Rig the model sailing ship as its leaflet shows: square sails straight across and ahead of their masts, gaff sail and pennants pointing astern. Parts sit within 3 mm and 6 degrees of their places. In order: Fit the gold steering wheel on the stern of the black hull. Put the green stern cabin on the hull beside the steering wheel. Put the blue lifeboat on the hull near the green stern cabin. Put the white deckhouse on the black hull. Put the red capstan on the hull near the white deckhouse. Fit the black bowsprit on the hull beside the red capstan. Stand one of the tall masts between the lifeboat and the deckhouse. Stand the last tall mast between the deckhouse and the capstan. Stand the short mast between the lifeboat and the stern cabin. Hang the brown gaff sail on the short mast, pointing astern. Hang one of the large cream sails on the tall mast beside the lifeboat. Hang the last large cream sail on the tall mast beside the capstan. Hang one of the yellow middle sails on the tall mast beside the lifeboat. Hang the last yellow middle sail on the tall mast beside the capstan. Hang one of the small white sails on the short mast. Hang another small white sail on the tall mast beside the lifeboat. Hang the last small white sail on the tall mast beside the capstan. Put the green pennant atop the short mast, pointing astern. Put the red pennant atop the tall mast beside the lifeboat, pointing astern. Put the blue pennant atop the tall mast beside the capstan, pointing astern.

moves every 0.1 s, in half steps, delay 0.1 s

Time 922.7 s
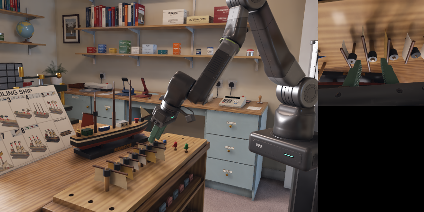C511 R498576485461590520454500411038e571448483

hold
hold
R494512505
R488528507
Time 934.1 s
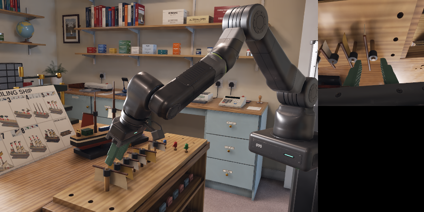C511 R471575428461590520456501410037e564475453

hold
hold
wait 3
R499498502
hold
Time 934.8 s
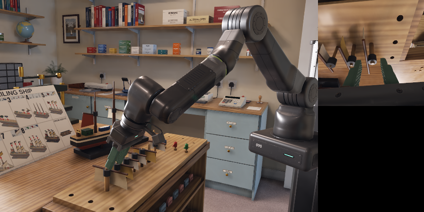C511 R471576428460590519457499410037e564475453

R499498502
hold
R501498502
R501500502
R494506505
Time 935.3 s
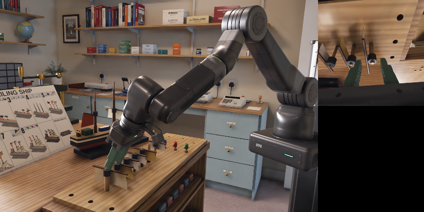C511 R470576428460590519457499410037e563475453

R489514507500502500500
R487522509
R488526507
R489524507
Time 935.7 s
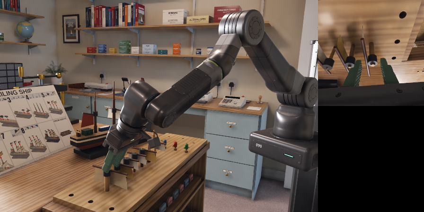C511 R468580430460590519456500410037e561478453

R492518506
R495512503500500500500
R498506501
hold
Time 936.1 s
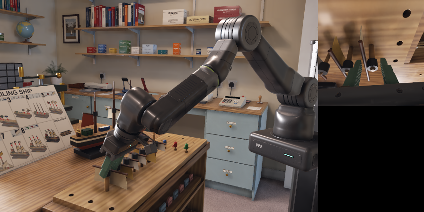C511 R466584430461590519456500410037e559482453

hold
R501498502500500500481
hold
R502498501
hold
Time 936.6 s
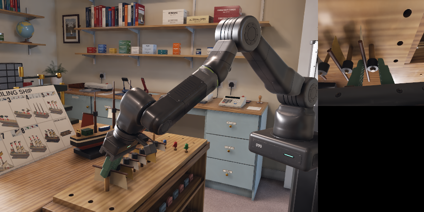C511 R466584430461590519456500410026e559482453

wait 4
R504500501
hold
hold
R504490501
R504480501
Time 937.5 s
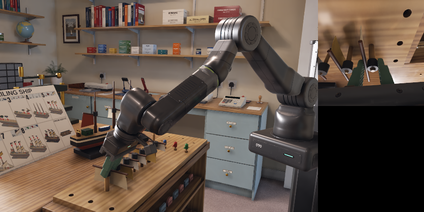C511 R466584430460590519456500410026e559482453

R502470501
R502466501
R502456501
R503446503500502500500
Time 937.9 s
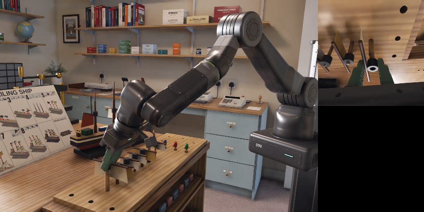C511 R466577430461590519456500410026e561478454

R503428511
R502418521500504500500
R501410538
R501410552502504501500
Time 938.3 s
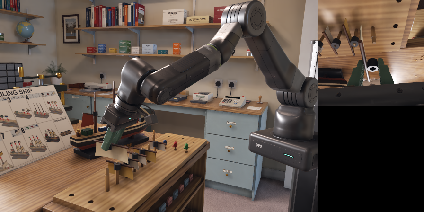C511 R466563433461590520454500411026e564471457

R503416568502506499500
R504426578501506498500
R501436586500504500500
R502442592500504500500
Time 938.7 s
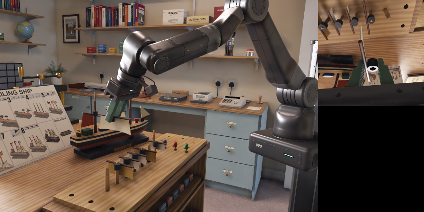C511 R466546448462590522451500413026e567460466

R503450595500504500500
R504456597500504500500
R504458599502506501500
R504458599502506501500
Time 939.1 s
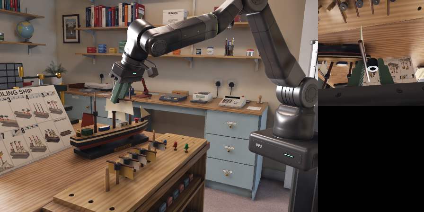C511 R467536469463590523448500414026e571451477

R504458599500504500500
R504458599500504500500
R502458599502504501500
R502458597502506499500
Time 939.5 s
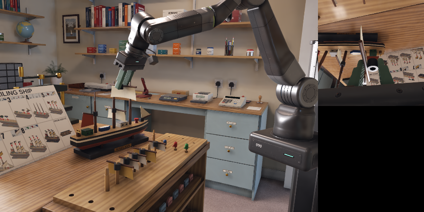C511 R467527490463590524446500416026e574445488

R504458599
R504458599500504500500
R504458599500504500500
R504458597500506500500
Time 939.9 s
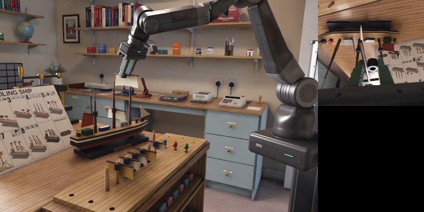C511 R467519511465590525443501418026e576441497

R504458597502506501500
R504458599502504501500
R506464600500504500500
R505470602500504500500
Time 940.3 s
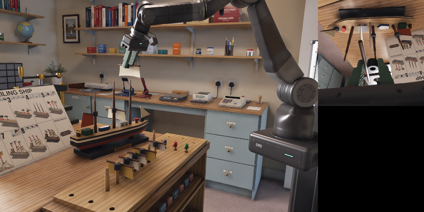C511 R467510535466590527440501420026e577440508

R505484602502504501500
R504500597502506501500
R503528574
R503550545500504500500
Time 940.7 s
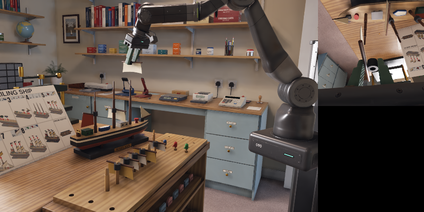C511 R468509554467590528437501422026e576441514

R504558520
R505552506
R504538499
R502526499
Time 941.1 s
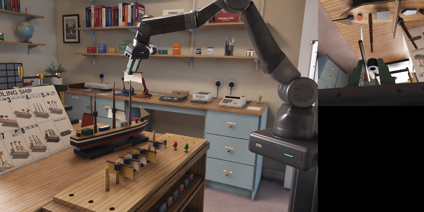C511 R468521558467590528436501423026e573443517

hold
hold
R504498499
hold
hold
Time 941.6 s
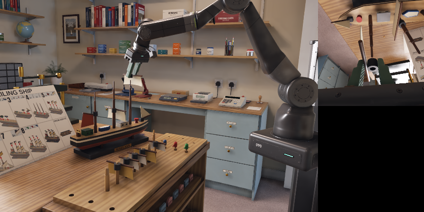C511 R468523558467590528436501423026e572444517

R502506499
R504512499
R504516499
R502518499
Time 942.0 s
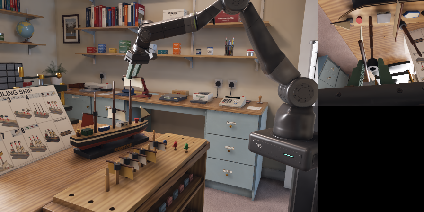C511 R468526558467590529437501423026e572444517

R502528499
R502538499
R502556501
R502572501
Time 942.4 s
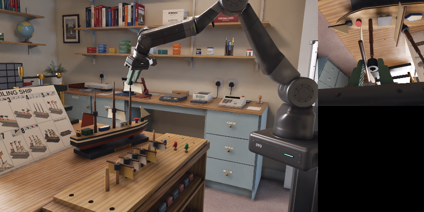C511 R468533558467590529436501423026e570445517

R504584499
R504584499
R502574499
R502560499
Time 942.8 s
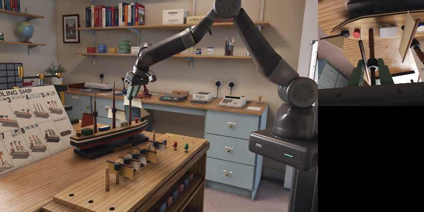C511 R468551558467590529436501423026e564451518

R502540499
R504526499
R504516501
R502512501
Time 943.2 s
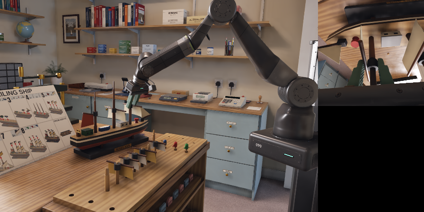C511 R468559558467590529436501423026e560455518

hold
R502500499
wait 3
R502498499500500500511
hold
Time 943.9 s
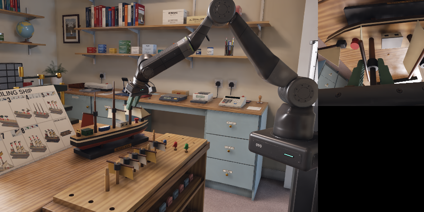C511 R468561558467590529437501423026e559455518

hold
hold
R502494501
R502482501
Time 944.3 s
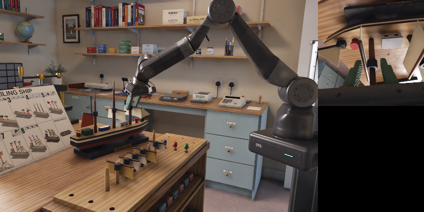C511 R468561558467590529437501423037e559455518

R504466499
R504452499
R502442499
R502428501
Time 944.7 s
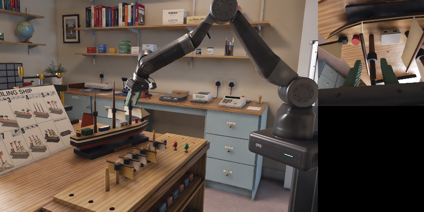C511 R468555558467590529437501423037e562453518

R502416499
R502404499
R502400499
R504402499498506499500
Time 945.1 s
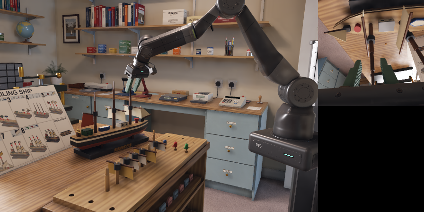C511 R468538558467590529436501423037e568447517

R510412495497514497500
R526442476495524494500
R540474458493530494500
R546500451492530493500
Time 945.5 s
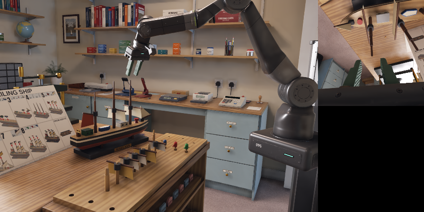C511 R470520556472591529429501429037e573443515

R543510454493526494500
R536514463493522494500
R528510471495516496500
R517504484
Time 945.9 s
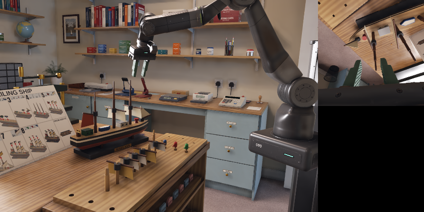C511 R479522546482594529416501446037e576440511

hold
R504498499500502500500
hold
R502498499500500500500
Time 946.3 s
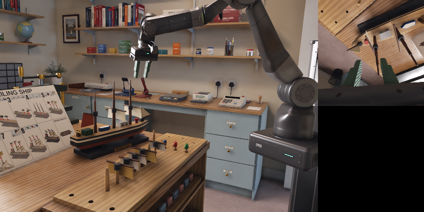C511 R480523544483594529415501448037e577440511

B501500500
B509502500
B522504500
B537507499
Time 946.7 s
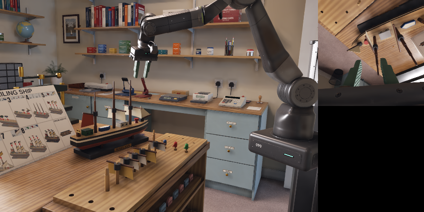C511 R480522544483594529415501448037e576440510

B549509499
B555510499
B555510500
B549509500
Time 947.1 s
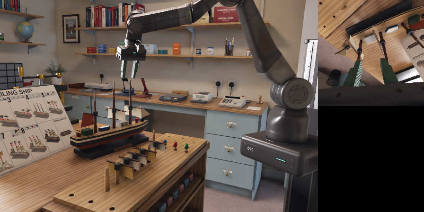C511 R465523530483594529415501448037e562440497

B539507500
B525505500
B511502500
hold
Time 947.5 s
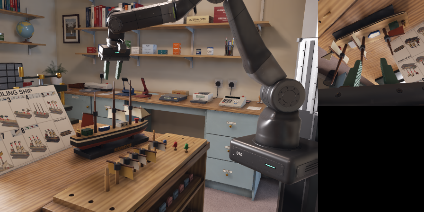C511 R452523518484594529415501448037e549440485

hold
hold
hold
hold
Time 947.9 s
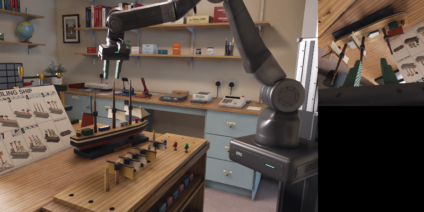C511 R453522518483594529415501448037e549440484

hold
R505500497
R512510489498506499500
R521520477496514499500
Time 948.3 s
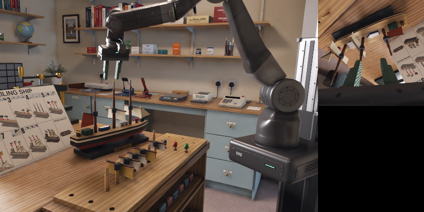C511 R453523518484594529414501448037e549440484

R534534464493522496500
R540544456491528495500
R544550449490532497500
R548552445490532497500
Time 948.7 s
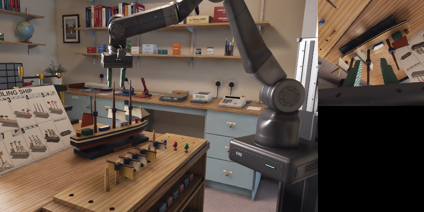C511 R459531510491596526407501464037e549440482

R550554444488532497500
R548556445488534499500
R548554445488534499500
R548552443488532499500
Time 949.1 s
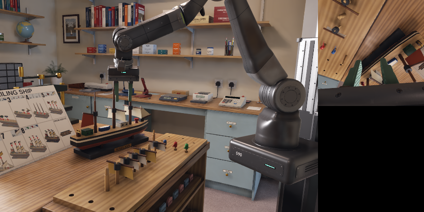C511 R469544498498598520401500488037e550440478

R546554443487532500500
R546554445487534500500
R546554445489534501500
R545556447489532503500
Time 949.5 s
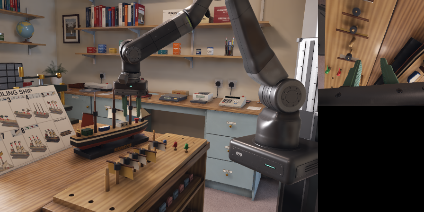C511 R478555486502599511401500513037e550440475

R541556452489530503500
R533554458489530503500
R524550468491526503500
R519544478493520502500
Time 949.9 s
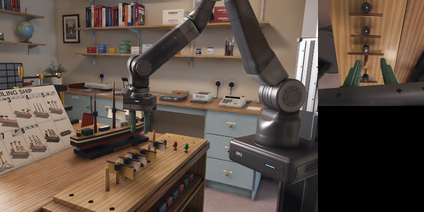C511 R486568476501600503406500535037e549441471

R512534489495514503500
R506522495497510503500
R504510499
hold
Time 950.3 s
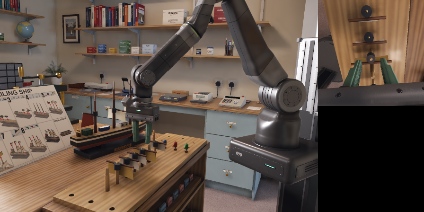C511 R488575474500600500410500544037e546443469

hold
R502516499
R501534498
R501538498
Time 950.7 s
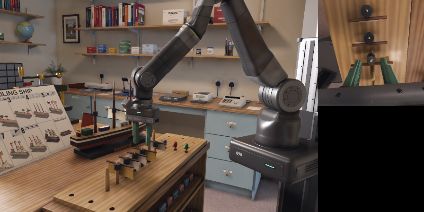C511 R488577474500600500410500544037e545444469

R502532501
R504520501
R502510501
hold
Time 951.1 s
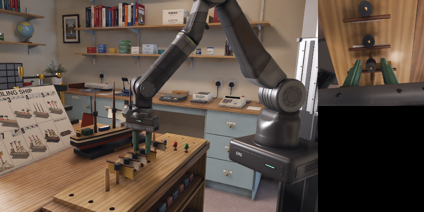C511 R488583474500600500410500544037e540448468

hold
R502498501500500500475
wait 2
R502498499
hold
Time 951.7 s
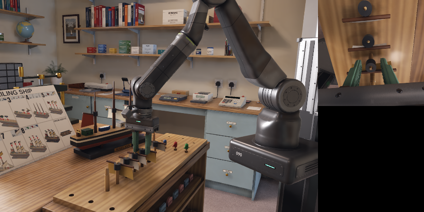C511 R488584474500600500410500544036e540448468

hold
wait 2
R502488501
R502478501
R502470501
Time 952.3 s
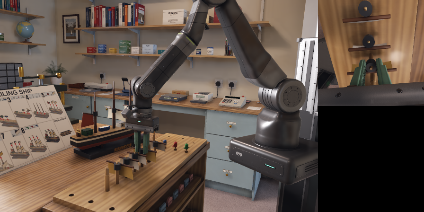C511 R488583474500600500410500544020e540448468

R502466501
R503454505500502500500
R504444516
R505434539500504500500
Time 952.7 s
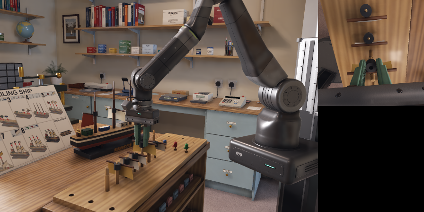C511 R488576474500600500410500545020e545444470

R507432561500506500500
R508432578501508498500
R510434586501506498500
R508438592502506501500
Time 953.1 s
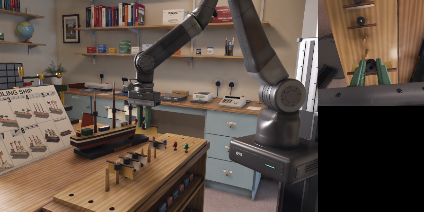C511 R489561486500600500412500548020e554437477

R504438593502508501500
R494438590502508499500
R483436587502506499500
R469434583502506501500
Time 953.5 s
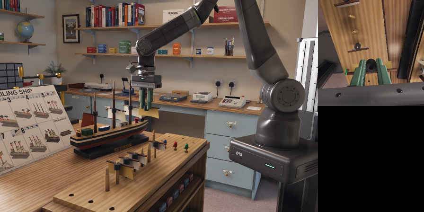C511 R489548506500600500415500553020e560434486

R457434575500508500500
R443436565500508500500
R433438557502508501500
R424440551502506501500
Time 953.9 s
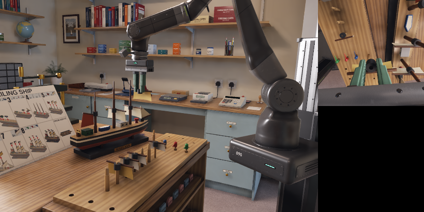C511 R479534522501600500418500557020e557435492

R420444543502506501500
R422452539500506500500
R427462535500506500500
R440480528502506501500
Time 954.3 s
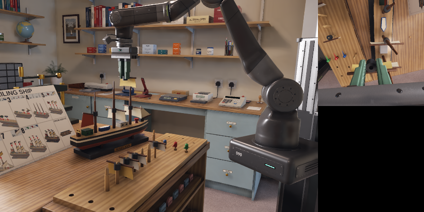C511 R462523532501600501421500561020e546443497

R454498522
R473510513
R490518505500502500500
hold
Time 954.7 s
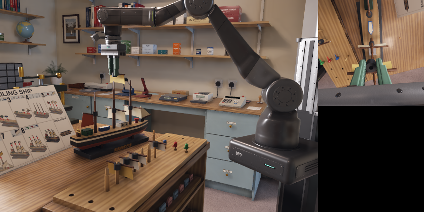C511 R452521537501600502422500563020e536452500

R502504501
R502498501499500502500
hold
R504498499
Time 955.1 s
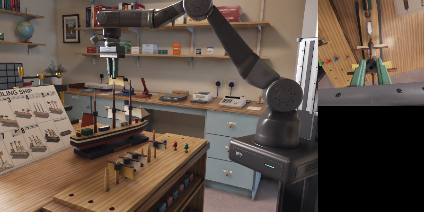C511 R451523537501600501423500564020e535453500

hold
hold
R504504499
R505512497
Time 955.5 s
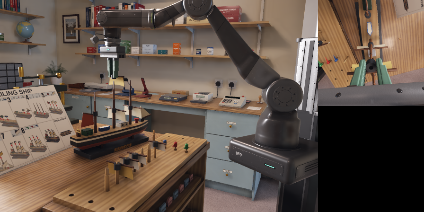C511 R451523537501600501423500564020e536453500

R504516499
R502516499
R502522499
R502532499
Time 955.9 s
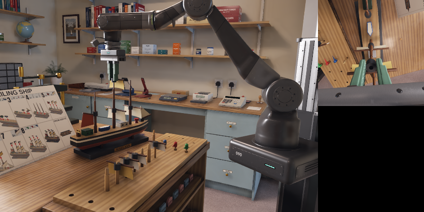C511 R451527537501600501423500564020e535453500

R504546499
R504556501
R502556501
R502548499
